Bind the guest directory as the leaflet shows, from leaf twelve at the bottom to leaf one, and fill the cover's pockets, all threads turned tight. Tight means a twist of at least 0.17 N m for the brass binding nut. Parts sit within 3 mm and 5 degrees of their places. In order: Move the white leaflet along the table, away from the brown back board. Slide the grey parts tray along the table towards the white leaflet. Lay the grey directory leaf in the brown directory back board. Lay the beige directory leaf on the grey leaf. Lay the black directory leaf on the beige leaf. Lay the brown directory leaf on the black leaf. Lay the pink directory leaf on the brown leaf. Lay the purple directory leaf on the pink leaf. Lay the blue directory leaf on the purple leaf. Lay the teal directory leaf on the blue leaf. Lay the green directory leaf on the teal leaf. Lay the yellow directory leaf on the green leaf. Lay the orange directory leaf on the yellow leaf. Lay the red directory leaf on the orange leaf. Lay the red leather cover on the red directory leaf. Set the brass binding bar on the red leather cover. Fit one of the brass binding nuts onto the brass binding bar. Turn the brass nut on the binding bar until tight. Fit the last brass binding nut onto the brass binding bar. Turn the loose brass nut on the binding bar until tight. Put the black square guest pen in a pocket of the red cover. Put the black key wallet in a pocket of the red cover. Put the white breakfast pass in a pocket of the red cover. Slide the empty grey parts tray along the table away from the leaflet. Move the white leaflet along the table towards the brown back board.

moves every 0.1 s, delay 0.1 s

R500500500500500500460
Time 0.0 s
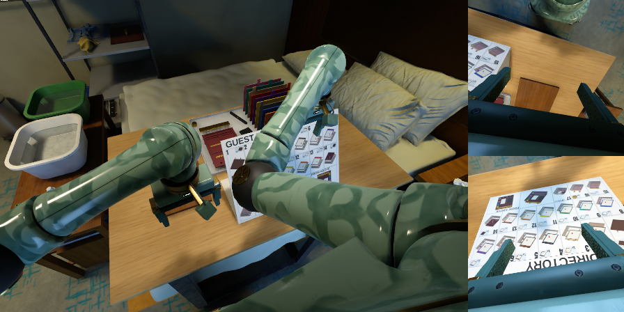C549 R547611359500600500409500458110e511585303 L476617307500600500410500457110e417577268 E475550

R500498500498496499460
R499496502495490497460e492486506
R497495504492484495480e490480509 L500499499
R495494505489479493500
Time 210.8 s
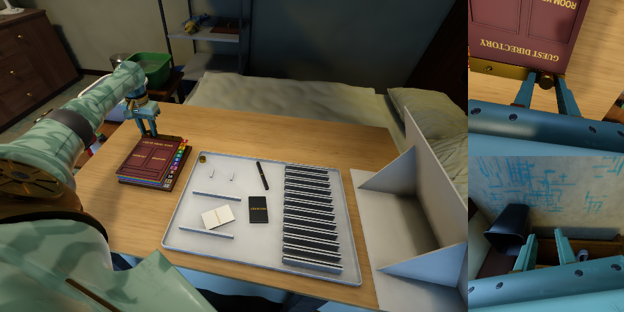C546 R580730151538591482504518598030e545609154 L423629404500600501400500509034e418568331 E539546

L500499500500440499500
L500500500500440499500
L500500500500440500500
L500500499500440500500
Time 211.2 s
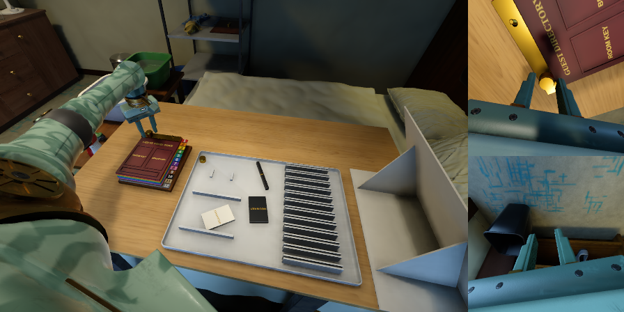C546 R580730151538591482504518598030e545609154 L423629404500600501430501428034e418568331 E539546

L500499499501440500500
L500499500501442500500
L500499500500453500500
L500500500500468500466
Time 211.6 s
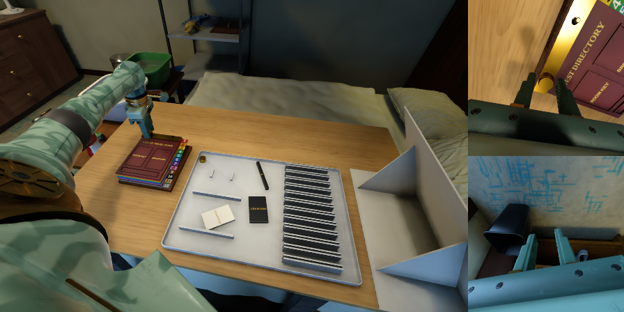C546 R580730151538591482504518598030e545609154 L423629404500600501515501401034e418568331 E539546

L500500500500483500500
hold
hold
L500499500501503500500
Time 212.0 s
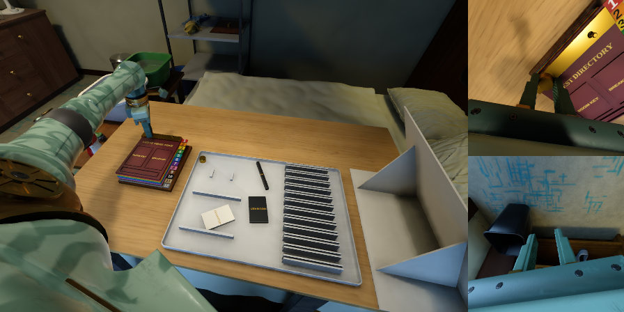C546 R580730151538591482504518598030e545609154 L423629404500600500530500405024e418568331 E539546

L500499500501516500500
L500499500500532500500
L500499500500547500500
L500499500500555500500
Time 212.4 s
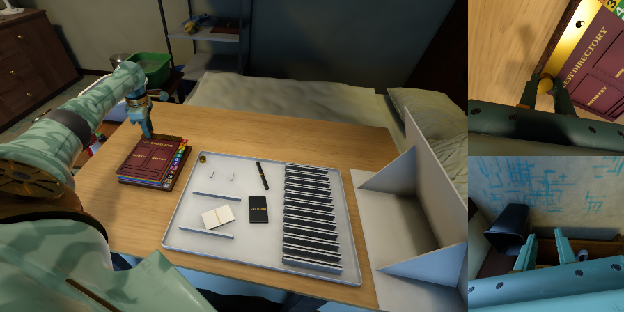C546 R580730151538591482504518598030e545609154 L423629404500600501487501401024e417568331 E539546

L500499500500559500500
L500499500499560500500
L500499500499560501500
L500499500500560501500
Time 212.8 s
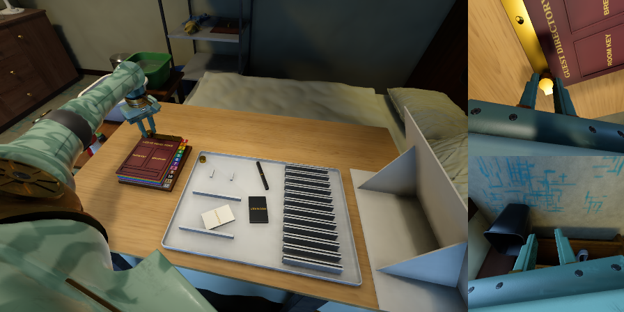C546 R580730151538591482504518598030e545609154 L423629404500600501416501446024e418569331 E539546

L500499500500560500500
L500499500500560500500
L500499500500560501500
L500499500500560501500
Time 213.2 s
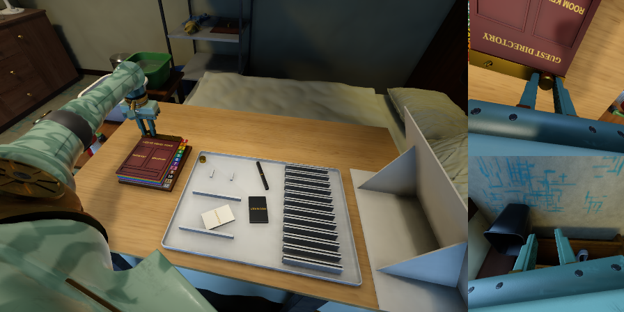C546 R580730151538591482504518598030e545609154 L423629403501600501402500520024e418569331 E539546

L500499500500560501500
L500499500500560501500
L500499500500560501500
L500499500500561500500
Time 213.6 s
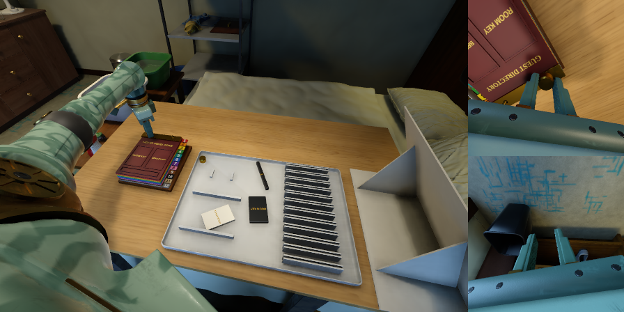C546 R580730151538591482504518598030e546609154 L423629403500600501464499593024e418569331 E539546

L500499500500561500500
L500499500500560501500
L500499500500560501500
L500499500500560500500
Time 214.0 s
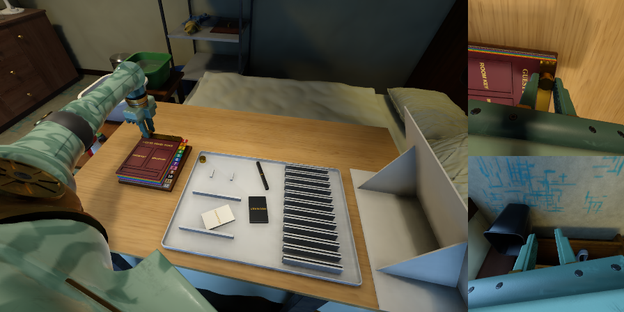C546 R580730151538591482504518598030e546609154 L423629404500600501540499592024e418569331 E539546

L500499500499560500500
L500499500499560501500
L500499500500560501500
L500499500500558500500
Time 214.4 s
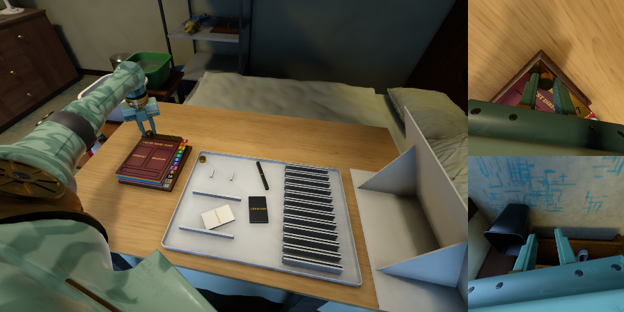C546 R580730151538591482504518598030e546609154 L423629404500600501596500527024e418569331 E539546

L500499500500547500500
L500499500500533500510
L500499500500517500500
L500499500500506500500
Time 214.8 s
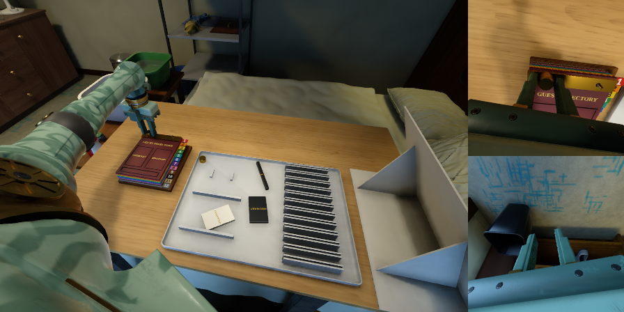C546 R580730151538591482504518598030e545609154 L423629404500600501594500466034e418570331 E539546

hold
hold
hold
L500499499500484500500
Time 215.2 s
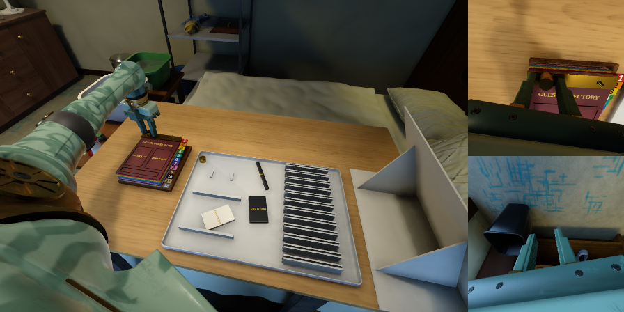C546 R580730151538591482504518598030e545609154 L423629404500600501594500465034e418570331 E539546

L499500499500468500500
L499500500500454500500
L500500500500446500500
L500499500500442500500
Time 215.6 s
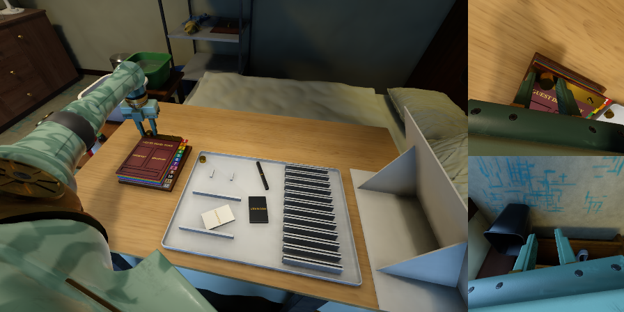C546 R580730151538591482504518598030e545609154 L423629404500600501596500526034e418569331 E539546

L500499500501441500500e497497500
L500500500501441500500
L500500499500441500500
L501500499500441499500
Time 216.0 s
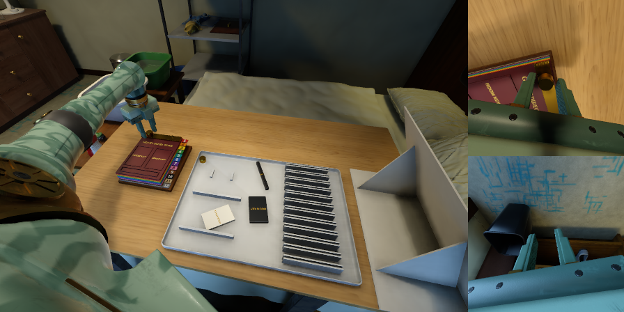C546 R580730151538591482504518598030e546609154 L423629404500600501542499591034e418569331 E539546

L500499500500441500500
L500499500500441500500
L500500499500441500500
L500500499500441500500
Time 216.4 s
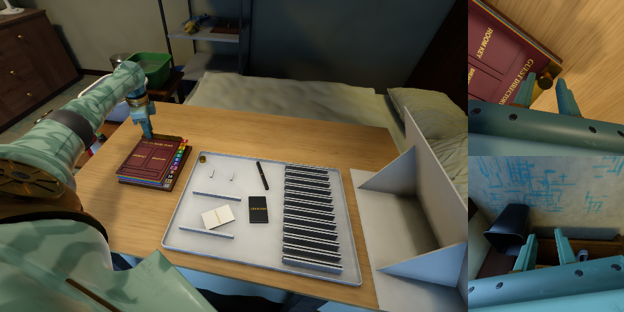C546 R580730151538591482504518598030e545609154 L423629404500600501467499594034e418569331 E539546

L500499500501441500500
L500500500501441500500
L500500499500441499500
L500499500500441499500
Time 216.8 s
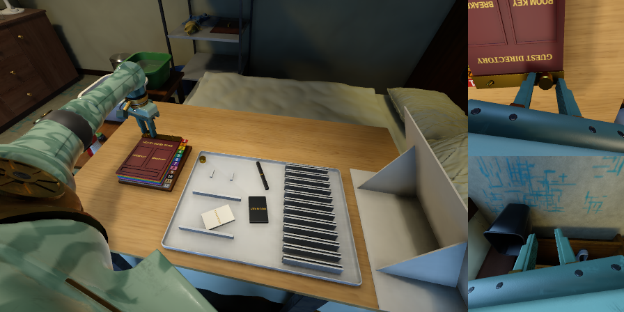C546 R580730151538591482504518598030e545609154 L422629404500600501407499535034e418569331 E539546

L500499500500441500500
L500500499500441500500
L500500499501441500500
L500499500501441500500
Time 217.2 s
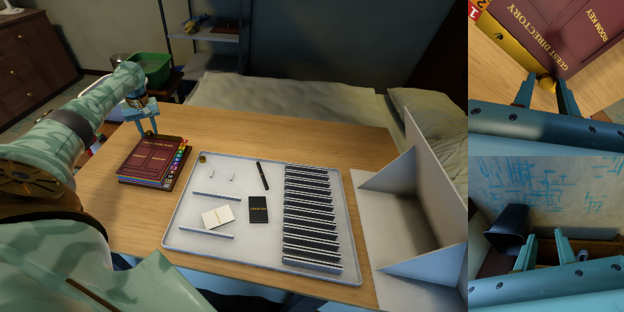C546 R580730151538591482504518598030e545609154 L423629403500600500413500451034e418569331 E539546

L500499500500443499500
L500500500500454499500
L500500500500468500466
L500500500500484500500
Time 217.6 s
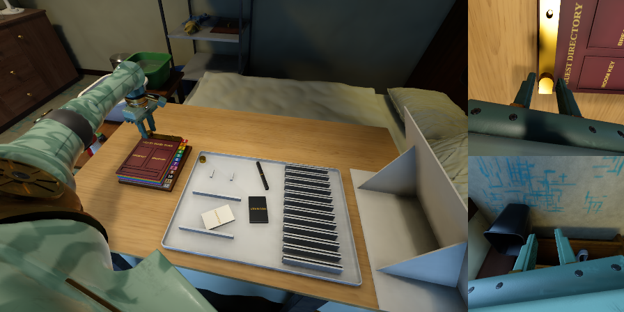C546 R580730151538591482504518598030e545609154 L423629404500600500469501405034e418568331 E539546

L500499500500495500500
hold
L500499500501502500500
L500499500501515500500
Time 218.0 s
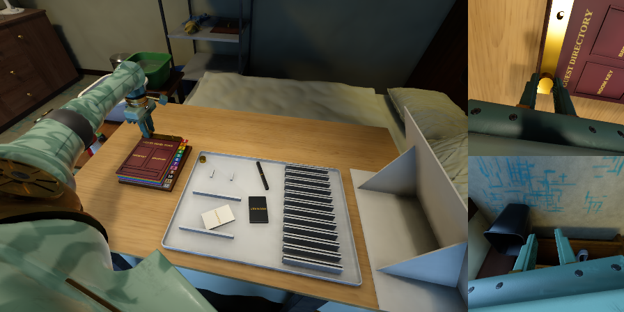C546 R580730151538591482504518598030e545609154 L423629404500600501477501403024e418568331 E539546

L500499500500531500500
L500499500500545500500
L500499500500554500500
L500499500500558501500
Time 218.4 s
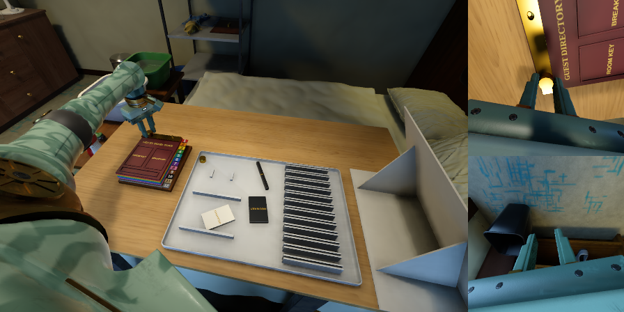C546 R580730151538591482504518598030e545609154 L423629404501600501433501425024e418569331 E539546

L500499500500558501500
L500499499499558501500
L500499499499558501500
L500499499500558500500
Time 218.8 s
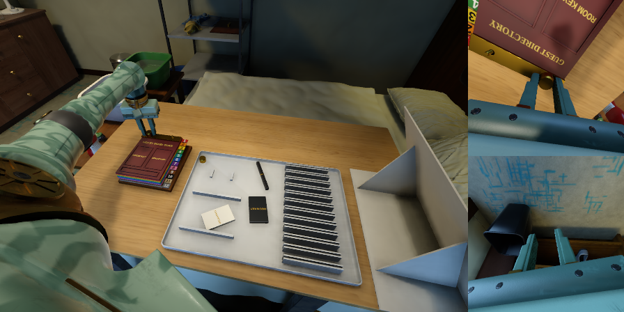C546 R580730151538591482504518598030e545609154 L423629404500600501400500501024e418569331 E539546

L500499500500558500500
L500499500500558501500
L499499500500558501500
L499499499500559501500
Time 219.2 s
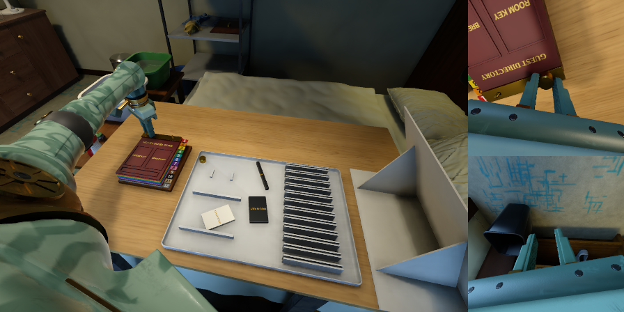C546 R580730151538591482504518598030e545609154 L423629404500600501435499576024e418569331 E539546

L499499500500559501500
L500499500500558501500
L500499500500558500500
L500499500499558500500
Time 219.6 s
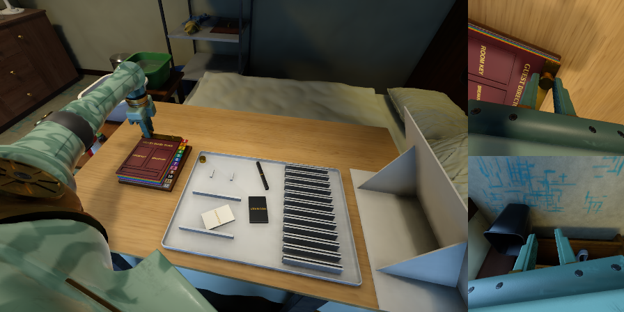C546 R580730151538591482504518598030e545609154 L423629404500600501515499599023e418569331 E539546

L500499500500558501500
L500499500500558501500
L499499500500559500500
L500499500499559500500
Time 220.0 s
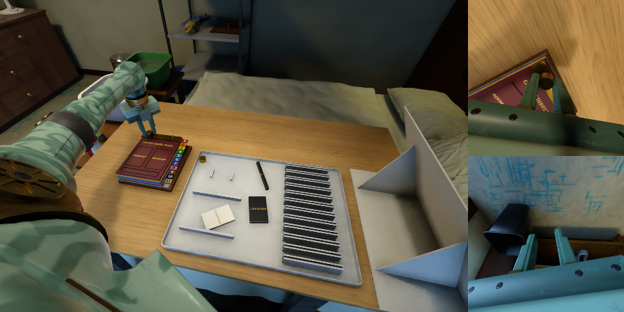C546 R580730151538591482504518598030e545609154 L423629404500600501590499544023e418570331 E539546

L500499500500556500500
L500499500500545500500
L500499499500532501510
L500500499500517501509
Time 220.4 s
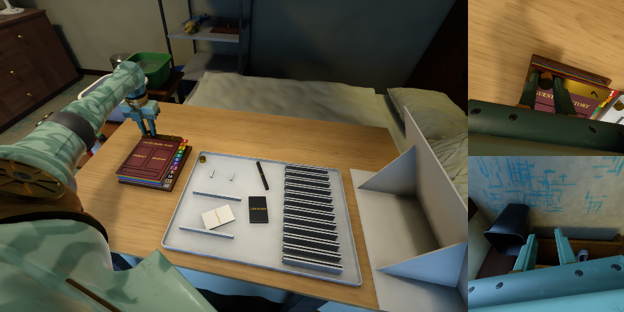C546 R580730151538591482504518598030e545609154 L423629404500600501598500480034e418570331 E539546

L499500500500506500500
hold
hold
hold
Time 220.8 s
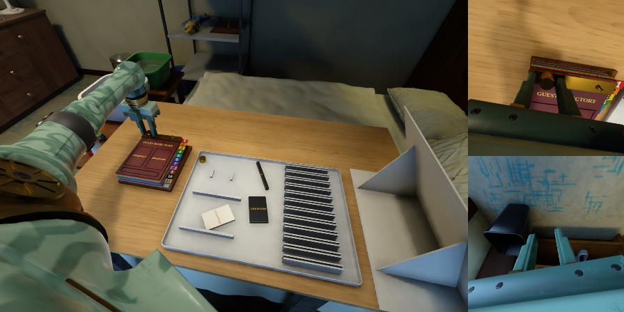C546 R580730151538591482504518598030e545609154 L422629404500600501597500475034e418570331 E539546

L500491499
L503483499
L513481495500499500500e490493497
L527486489
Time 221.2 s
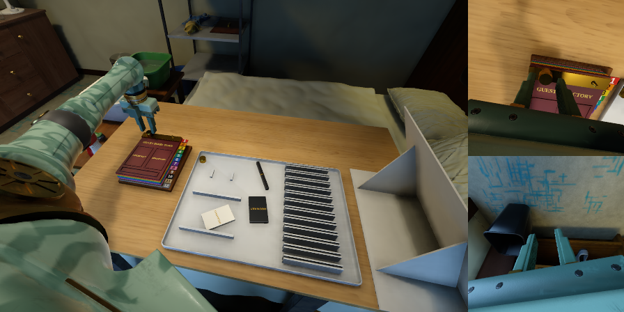C546 R580730151538591482504518598030e546609154 L425624403500600501597500475034e416568330 E539546

L541496482499498500500
L552506478499497500500
L557512477499496499500
L558513477499496499500
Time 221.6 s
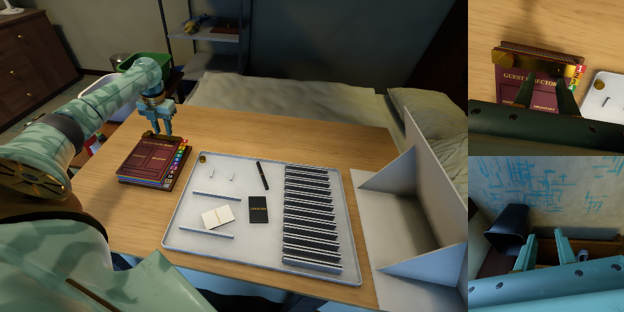C546 R580730151538591482504518598030e545609154 L442624396499600501598501478034e414569329 E539546

L558512476499497499500
L557512477499497499500
L547511481
L535510486500498500500
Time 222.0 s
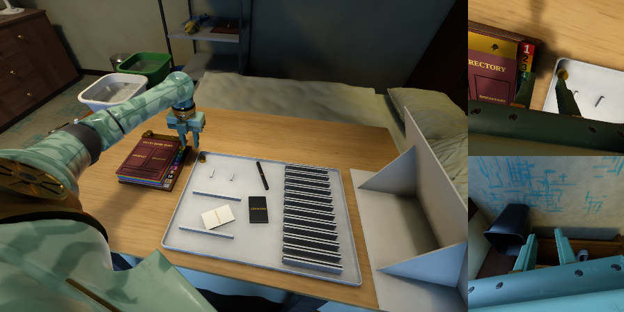C546 R580730151538591482504518598030e545609154 L468630386500600500599500483034e422577329 E539546

L519509493
L506508497
hold
L500501500
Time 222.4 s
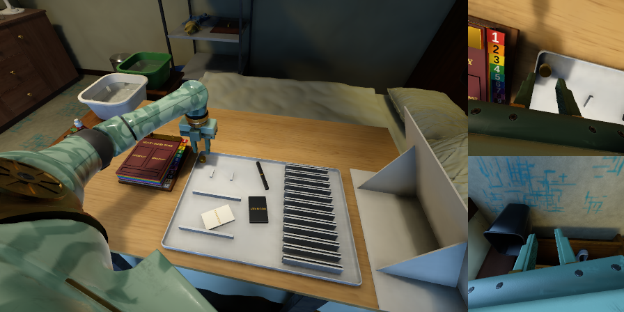C546 R580730151538591482504518598030e545609154 L473633384500600500599500484034e425579329 E539546

L500500500
hold
hold
hold
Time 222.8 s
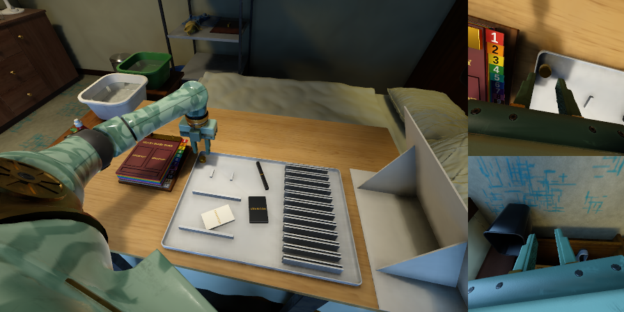C546 R580730151538591482504518598030e545609154 L473633384500600500599500484034e425579329 E539546

hold
L499499500
hold
hold
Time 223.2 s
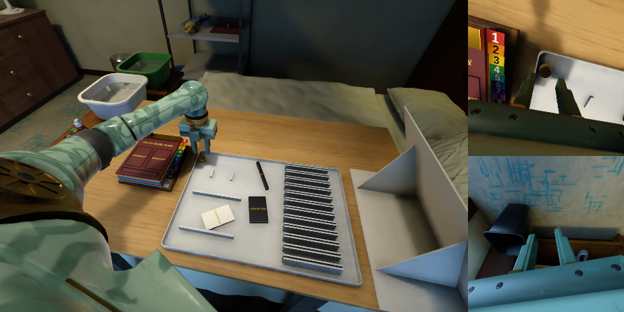C546 R580730151538591482504518598030e545609154 L472633384500600500599500484034e425579329 E539546

hold
L500506500499500499466
L499513500
L499516500
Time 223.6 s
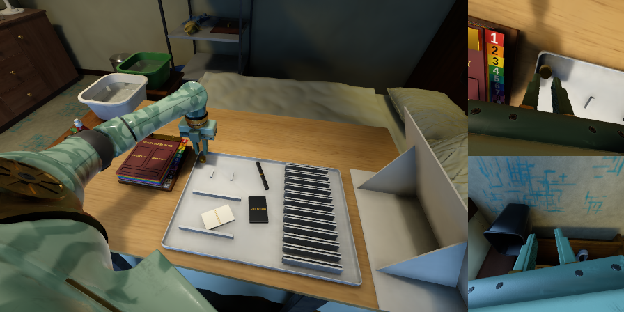C546 R580730151538591482504518598030e545609154 L472635384501600499599499484004e425579329 E539546

L500514501
L501511500
L500508500
L502504499
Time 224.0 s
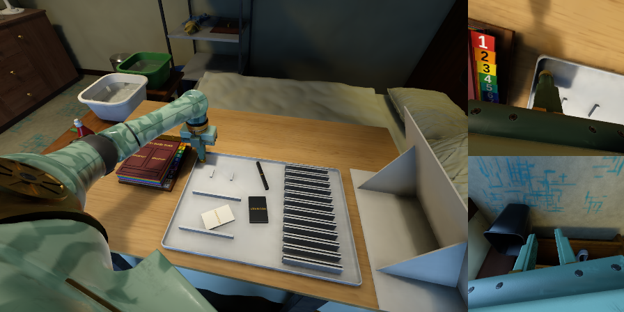C546 R580730151538591482504518598030e545609154 L472641384501600499599499484000e427582328 E539546

L504502499500499500500
L505496498500494500500
L503490499500487500500
L500488500500475500500
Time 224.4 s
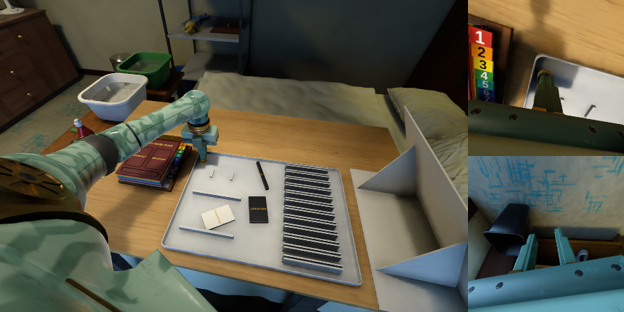C546 R580730151538591482504518598030e545609154 L474640384501600499600499490000e427582328 E539546

L499490500500465500500
L500493500500458500500
L500494500500455500532e500499501
L500495499500454500500
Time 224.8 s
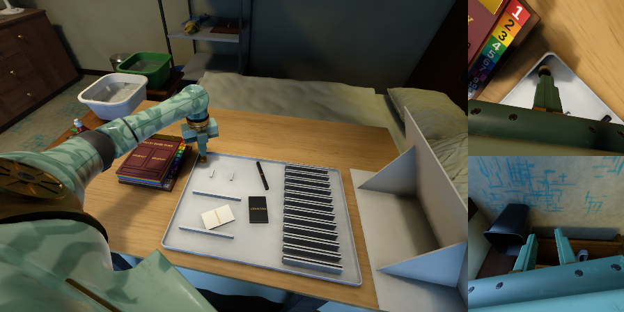C546 R580730151538591482504518598030e545609154 L474636384501600500591499542000e426580329 E539546

L500495499499455501500
L500496500499462501500
L500497500500473500500
L500498500500486500500
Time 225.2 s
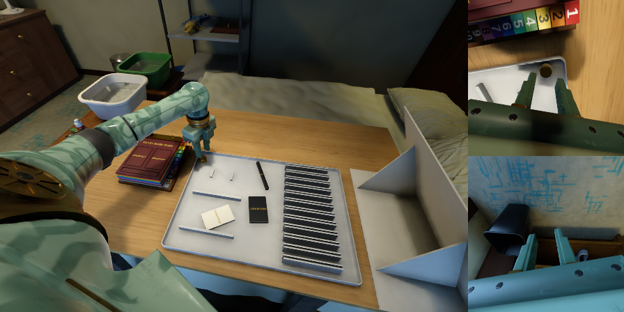C546 R580730151538591482504518598030e545609154 L474634384501600499551500586032e426579329 E539546

L500499500500495500500
hold
hold
L498508500
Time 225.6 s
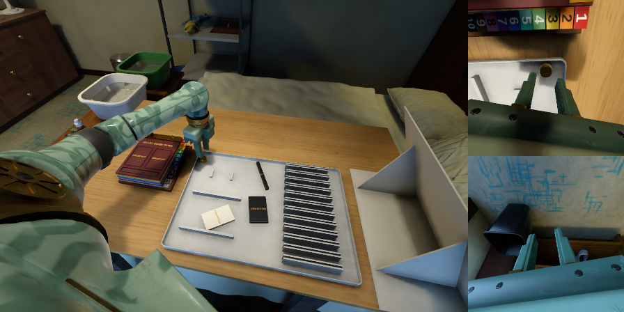C546 R580730151538591482504518598030e545609154 L474634384501600500544500590032e425579329 E539546

L497517500500500499500
L497521500
L499518500
L500511499
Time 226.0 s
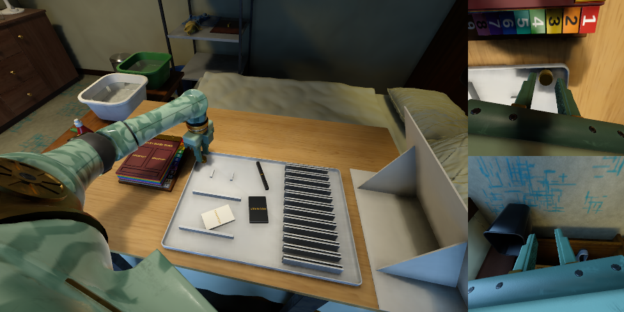C546 R580730151538591482504518598030e546609154 L473641384502600499543500590032e426581328 E539546

L500505499500500500468
hold
hold
hold
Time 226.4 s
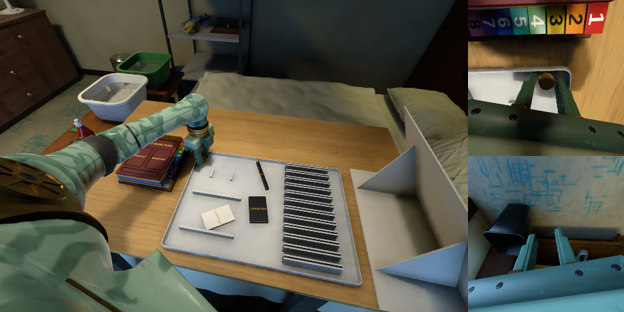C546 R580730151538591482504518598030e545609154 L473643384502600499544500590032e427582328 E539546

hold
hold
hold
hold
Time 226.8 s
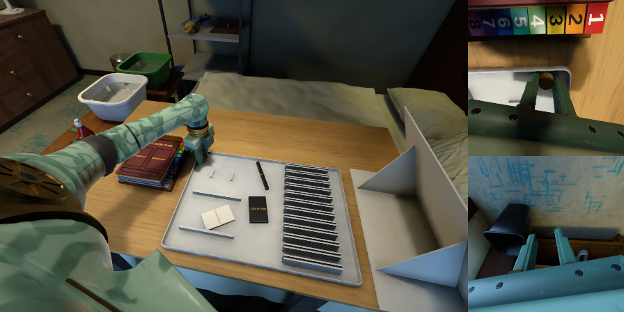C546 R580730151538591482504518598030e545609154 L473643384502600499544500590023e427582328 E539546

hold
hold
L500491500
L500483500501498500500
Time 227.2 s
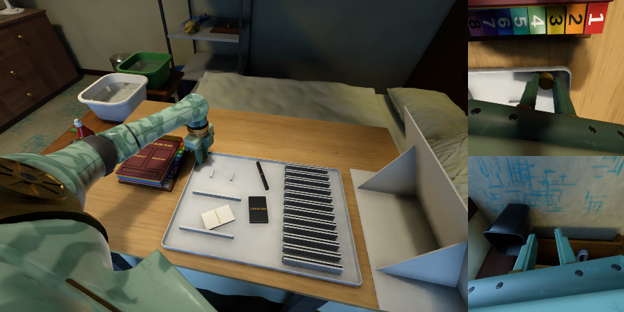C546 R580730151538591482504518598030e545609154 L473643384502600499544500590023e427582328 E539546

L498479501500492500500
L495480502500484500500
L492483505500471500500
L489488506500460500500
